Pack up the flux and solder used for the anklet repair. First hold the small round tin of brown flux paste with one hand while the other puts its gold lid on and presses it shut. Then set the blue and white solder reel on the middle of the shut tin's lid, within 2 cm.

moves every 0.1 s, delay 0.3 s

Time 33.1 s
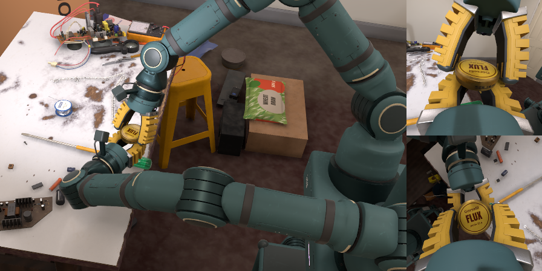C544 R478705460472589465421500561054e558608479 L480713462553500585585500447010e518670386

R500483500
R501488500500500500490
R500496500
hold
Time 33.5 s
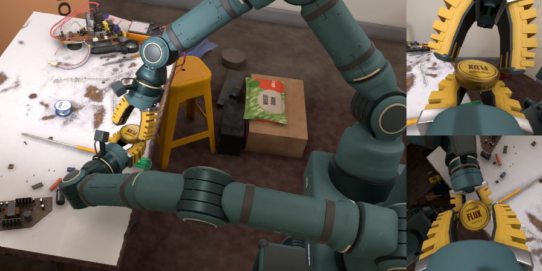C544 R478701460472589465421500561056e559607478 L480713462553500585585500447010e518670386

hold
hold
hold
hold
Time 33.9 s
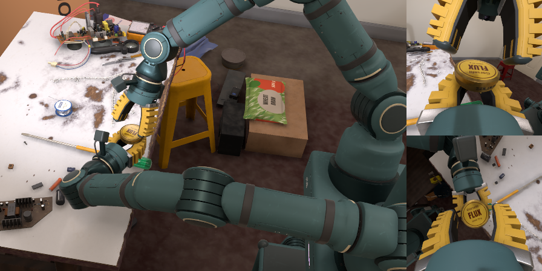C544 R478699460472589465421500561056e561606478 L480713462553500585585500447010e518670386

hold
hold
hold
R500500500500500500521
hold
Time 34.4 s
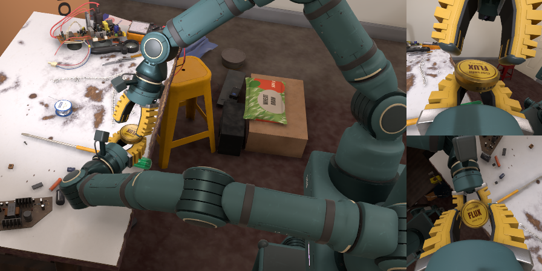C544 R478699460472589465421500561047e561606478 L480713462553500585585500447010e518670386

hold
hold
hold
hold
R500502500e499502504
